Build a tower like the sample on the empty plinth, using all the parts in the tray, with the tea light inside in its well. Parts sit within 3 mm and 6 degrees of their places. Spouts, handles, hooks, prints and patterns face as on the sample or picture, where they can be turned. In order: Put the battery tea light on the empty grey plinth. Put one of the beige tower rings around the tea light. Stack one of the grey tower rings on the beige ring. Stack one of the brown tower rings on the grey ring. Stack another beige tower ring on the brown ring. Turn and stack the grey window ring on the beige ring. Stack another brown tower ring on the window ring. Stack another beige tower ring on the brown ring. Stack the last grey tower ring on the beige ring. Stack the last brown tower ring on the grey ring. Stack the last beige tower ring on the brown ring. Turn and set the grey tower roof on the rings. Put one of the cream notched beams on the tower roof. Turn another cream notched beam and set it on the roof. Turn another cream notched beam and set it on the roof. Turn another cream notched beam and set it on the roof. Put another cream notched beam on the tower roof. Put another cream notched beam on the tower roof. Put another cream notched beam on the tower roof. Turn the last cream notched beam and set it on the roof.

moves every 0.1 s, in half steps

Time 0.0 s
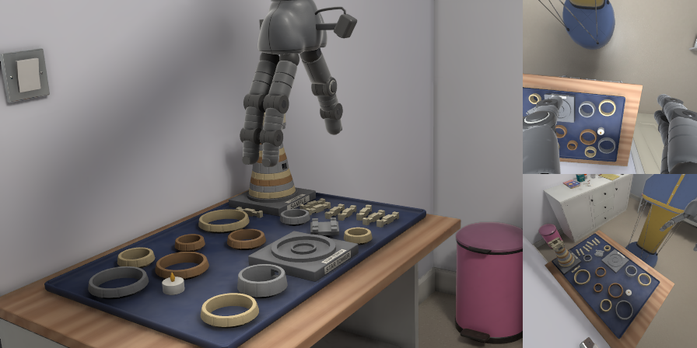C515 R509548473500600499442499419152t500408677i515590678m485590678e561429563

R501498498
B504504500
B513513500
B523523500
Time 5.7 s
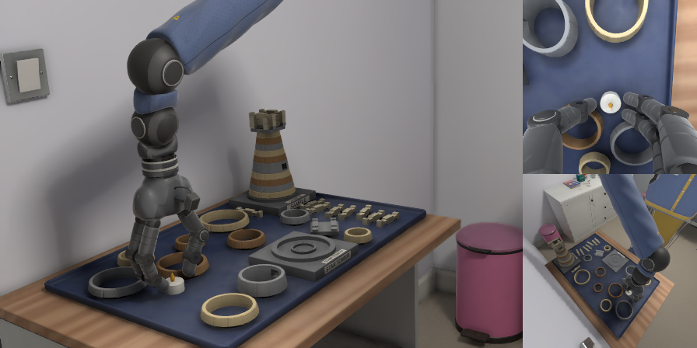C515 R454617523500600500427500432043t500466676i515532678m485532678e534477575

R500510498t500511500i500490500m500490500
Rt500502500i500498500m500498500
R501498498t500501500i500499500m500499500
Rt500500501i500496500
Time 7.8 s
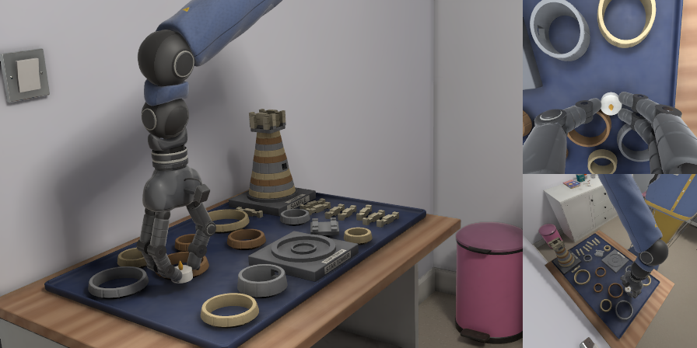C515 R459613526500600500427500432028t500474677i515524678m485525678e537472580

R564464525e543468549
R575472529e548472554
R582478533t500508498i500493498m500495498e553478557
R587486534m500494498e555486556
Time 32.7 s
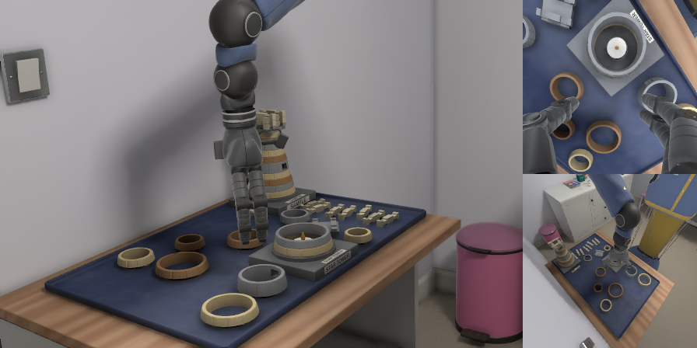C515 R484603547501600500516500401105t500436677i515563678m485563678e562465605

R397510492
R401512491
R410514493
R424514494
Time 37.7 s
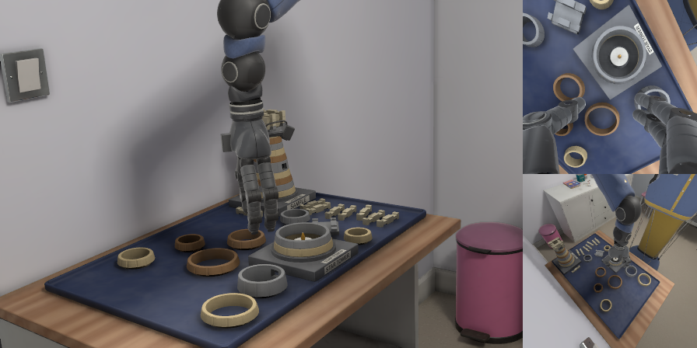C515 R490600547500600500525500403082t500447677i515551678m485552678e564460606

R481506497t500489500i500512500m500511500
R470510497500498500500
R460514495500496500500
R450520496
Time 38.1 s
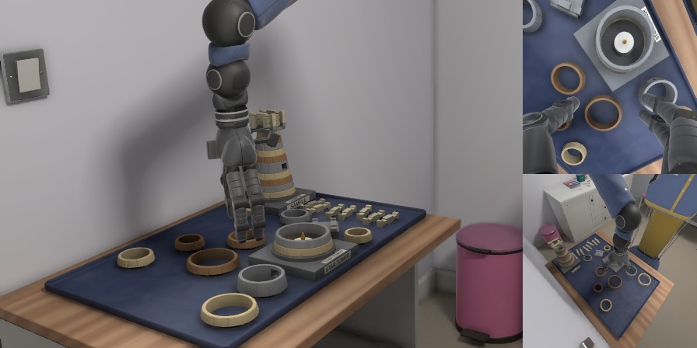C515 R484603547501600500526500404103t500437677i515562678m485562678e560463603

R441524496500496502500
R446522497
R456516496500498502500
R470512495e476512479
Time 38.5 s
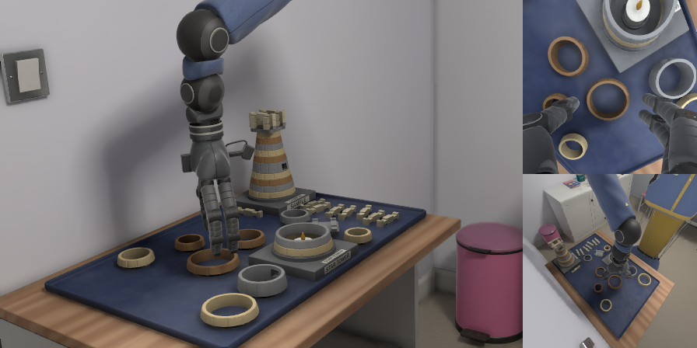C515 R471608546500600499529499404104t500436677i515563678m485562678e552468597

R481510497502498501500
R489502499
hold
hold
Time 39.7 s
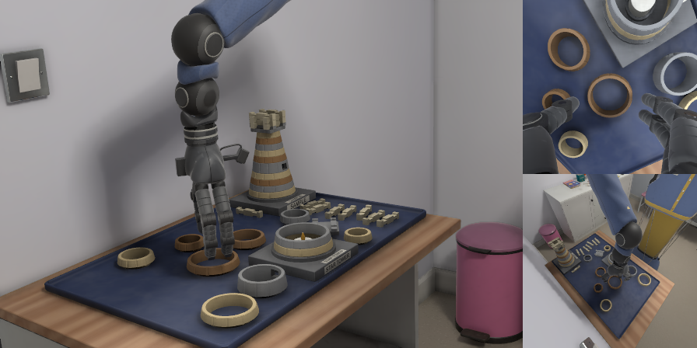C515 R469609546500600500529501404104t500436677i515563678m485562678e550468595

R500520498
R501530498
R500532498498500500500
R501526498
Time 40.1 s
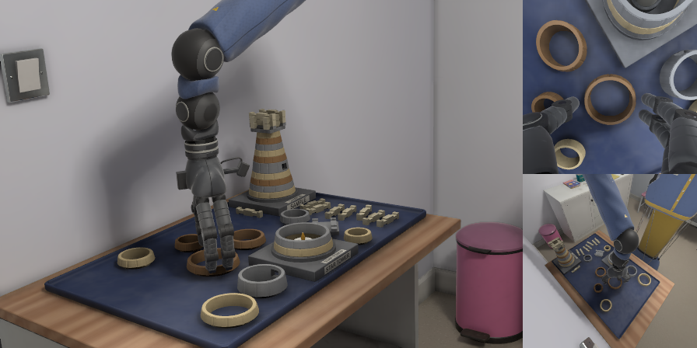C515 R469617547500600500529500404104t500436677i515563678m485562678e549473595

R501518498500500500500t500506500i500496500m500496500
R500508498i500489500m500490500
Rm500495500
Ri500495500m500495500
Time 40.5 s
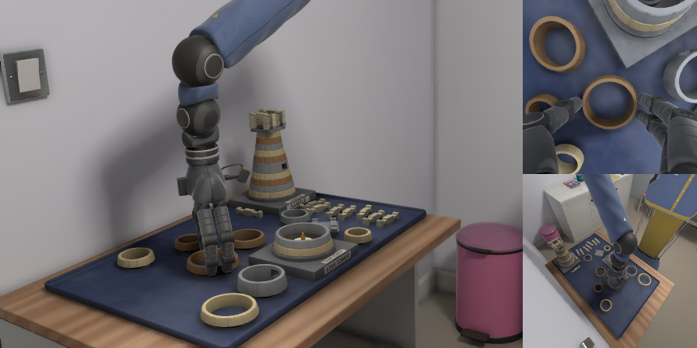C515 R469619547500600500529500404092t500440677i515554678m485555678e549475595

Rt500496500i500500499m500499500
Rt500501500i500498500m500497500
Rt500505500i500495500m500495500
Rt500510500i500491500m500491500
hold
R501496498t500510500i500491500m500492500
R505486497
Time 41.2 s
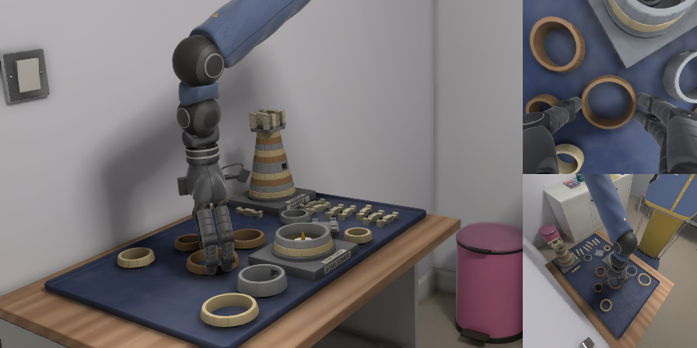C515 R469618547500600500529500404088t500442677i515552678m485552678e549475595

R512474497
R524460498
R537450499e525464519
R553444499
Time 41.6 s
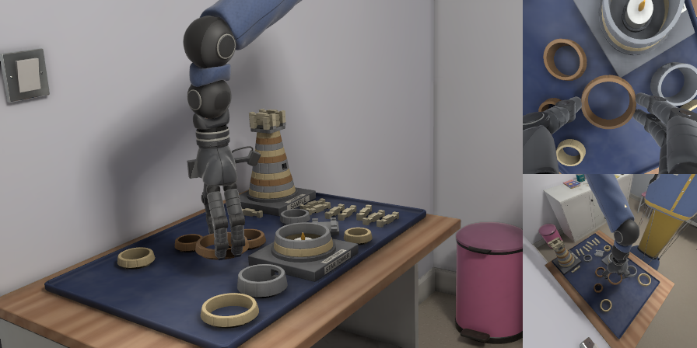C515 R476609547499600500529500404088t500442677i515552678m485552678e553469598

R566440500
R579448501500498498500
R589462501
R593478500e552480535
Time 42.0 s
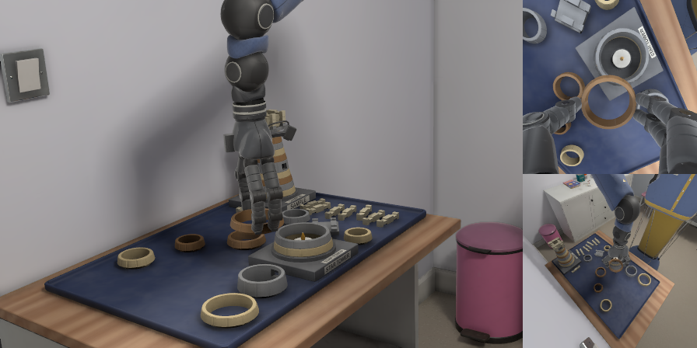C515 R491600548499600500530500405088t500442677i515552678m485552678e565461608

R588490499
R576502498500498498500
R562508499
R545508499
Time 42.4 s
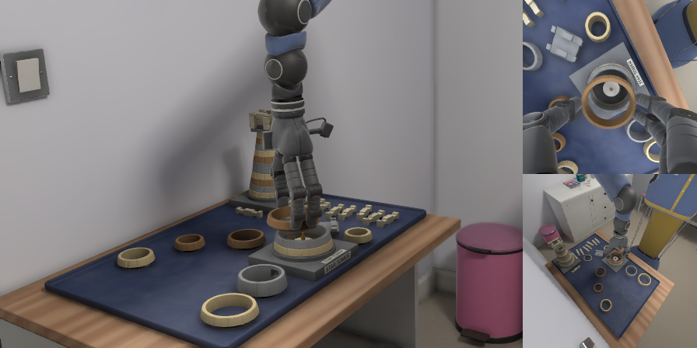C515 R509600548500600500531500405088t500442677i515552678m485552678e575459614

R529506499
R514504499
R503500497
hold
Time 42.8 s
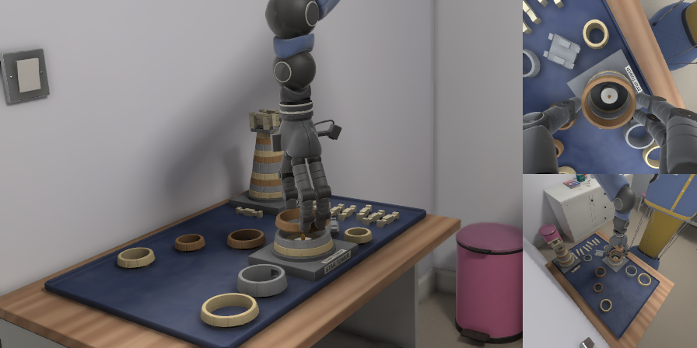C515 R512601549500600500531500405088t500442677i515552678m485552678e577460616

hold
hold
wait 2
R501506498502504500500
R501514496502506500500
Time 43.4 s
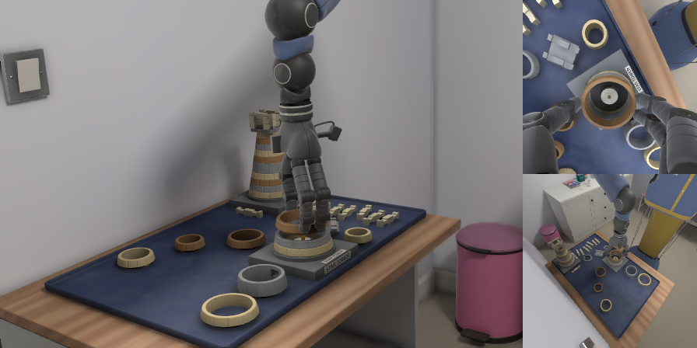C515 R512602549500600500530500405088t500442677i515552678m485552678e576461616

R499514496
R500510498e501508504
R501508498e500506502
R501506498e500506502
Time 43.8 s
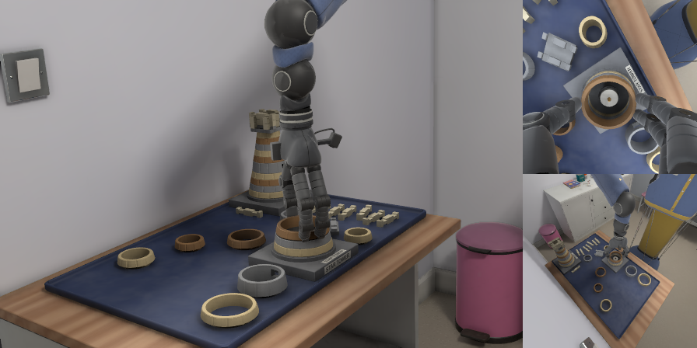C515 R512605549500600500528500404088t500442677i515552678m485552678e575463615

hold
R500498498
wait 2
Rt500505500i500496500m500496500
Rt500501500i500499500m500499500
Rt500498500i500502500m500502500
Rt500497500i500503500m500503500
Rt500496500i500504500m500504500
Rt500496500i500507500m500507500
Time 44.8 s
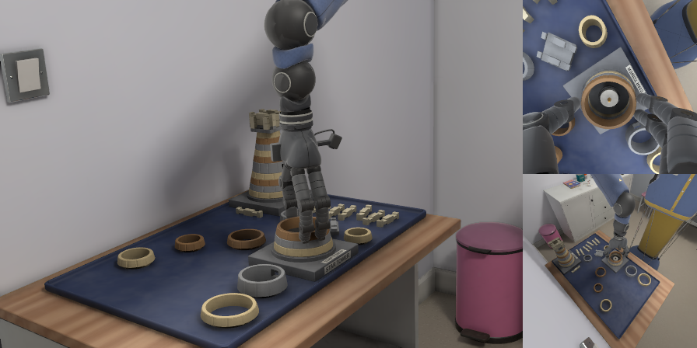C515 R512606549500600500528500404094t500438677i515555678m485555678e575463615

Rt500499500
Rt500501500
R499494496
R499488494
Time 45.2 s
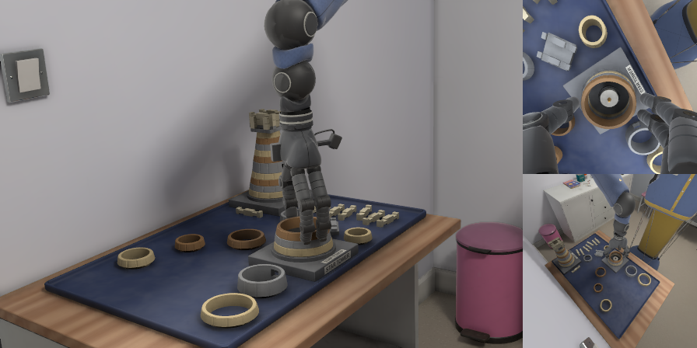C515 R512606549500600500528500404100t500437677i515560678m485560678e575463615

R498482492
R489476482500502500500
R482472467t500502500
R472472453500504500500i500499500m500499500
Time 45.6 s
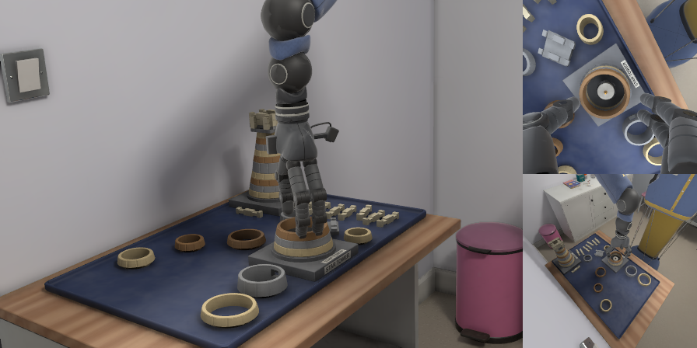C515 R510602546500600500528500404100t500437677i515560678m485560678e573460613

R463474443500508500500e457492467
R456484430500510500500e441498455
R450496422500512500500e434508448
R447506418500512500500
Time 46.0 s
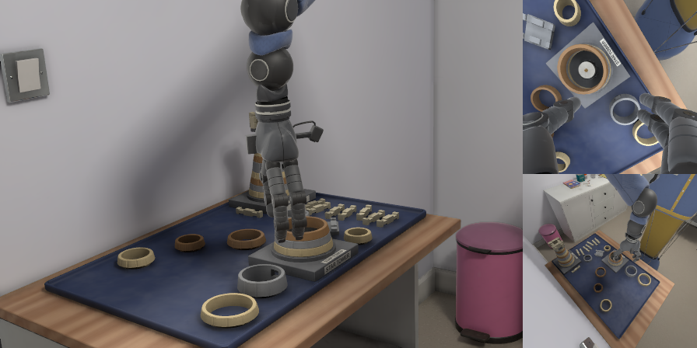C515 R500598530501600500520500402098t500439677i515560678m485559678e561459603

R446512416500514502500
R449518418500514502500
R449520420500514502500e438528441
R452524423500512500500
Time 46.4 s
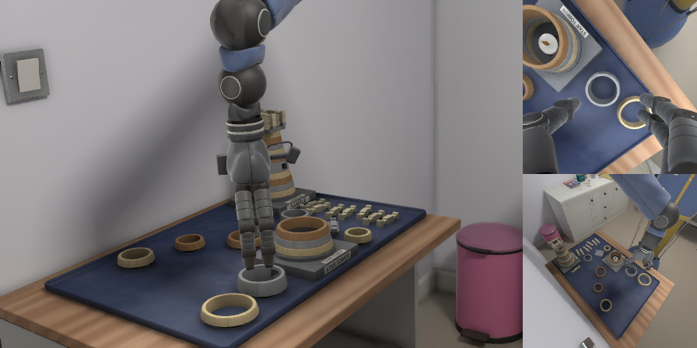C515 R489602512500600500510500400098t500439677i515560678m485559678e546465589

R456526429500510500500
R463524441500508502500
R470520454500506502500
R481516465499504502500
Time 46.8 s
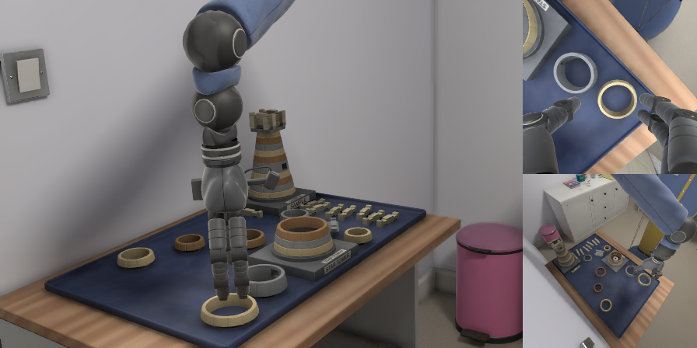C515 R481608499501600500503500400098t500439677i515560678m485559678e536472577

R488512478
R495504489
Re497500495
hold
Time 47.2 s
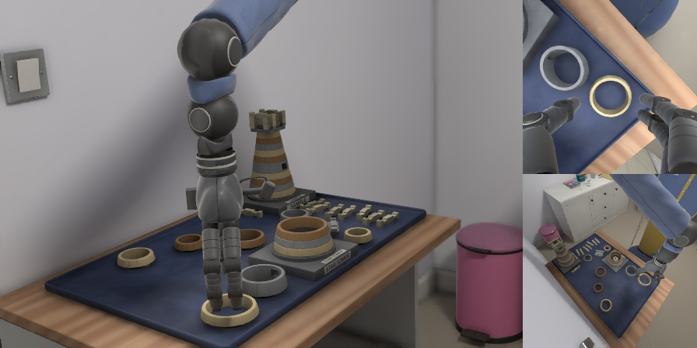C515 R479610496500600500502500400098t500439677i515560678m485559678e534474575

hold
hold
hold
R500498500
hold
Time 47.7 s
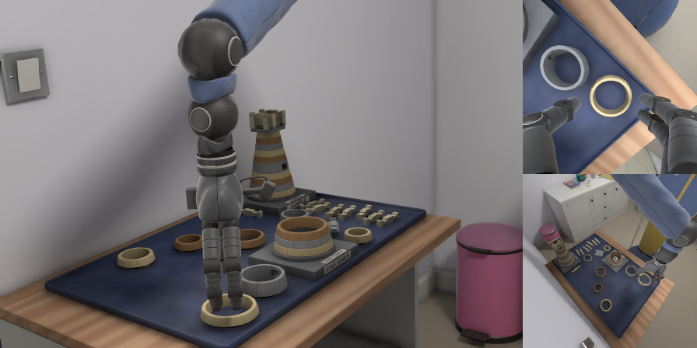C515 R479610496500600500502500400098t500439677i515560678m485559678e534474575

hold
R501498498
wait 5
R499508496502502500500
R499518496
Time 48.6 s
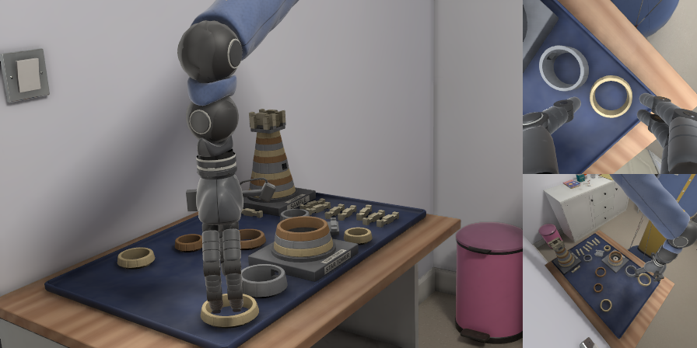C515 R479611496500600500502500400098t500439677i515560678m485559678e534474575

R501528496
R501532498
R501526498
R500516498t500503500i500496500m500497500
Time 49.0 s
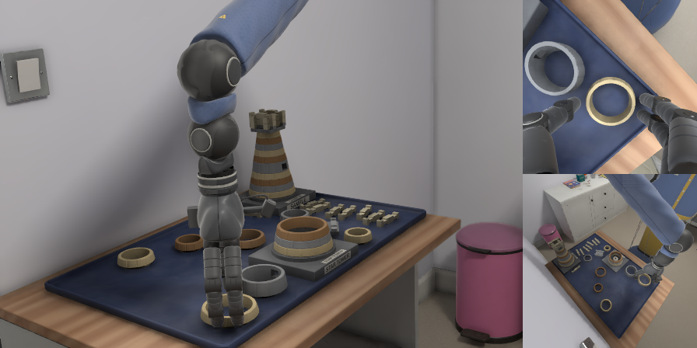C515 R479617496500600500501500400098t500439677i515559678m485559678e533479574

R501508498t500511500i500489500m500489500
R501502498t500502500i500498500m500499500
Rt500499500i500498500m500499500
Rt500500499i500495500m500495500
Rt500502500i500495500m500496500
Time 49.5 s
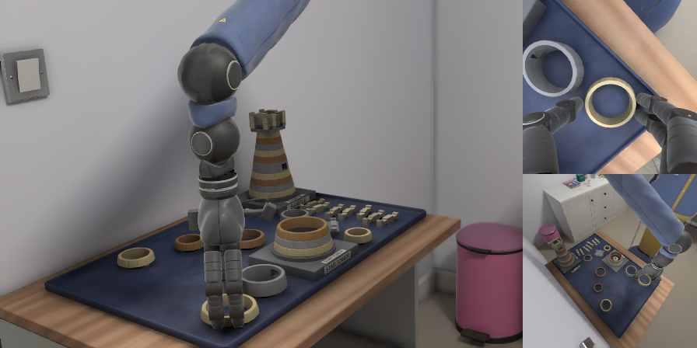C515 R479618496500600500501500400089t500443677i515554678m485555678e533480574

Rt500505500i500495500m500495500
Rt500501501i500499500m500500499
Rt500504500i500497500m500497500
Rt500508499i500494499m500495499
R502486500t500510499i500493499m500493499
R505472503500498500500e505482505
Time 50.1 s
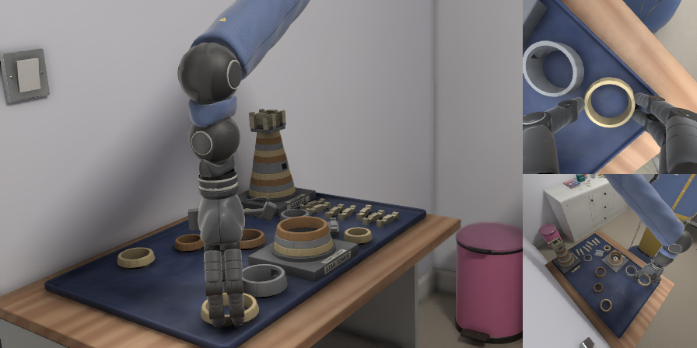C515 R479618496500600500501500400081t500446677i515550678m485550678e533479575

R509458512t500510500i500492500m500492500e514466517
R516446523500498500500
R526436537500496500500t500510499
R535434549500494498500
